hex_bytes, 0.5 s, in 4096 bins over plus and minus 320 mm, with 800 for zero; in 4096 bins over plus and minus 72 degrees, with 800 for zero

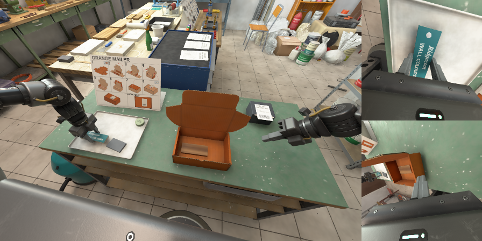R 336 463 294, -53 81 23, 81 57 -13, 0. L -450 601 397, 1 100 1, 23 -1 97, 44. Base. Head 12 50. Camera 632, 0 77 64, 100 0 0

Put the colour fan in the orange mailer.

800800800800800800FFF5588606C28058067D3AE9800800800800800
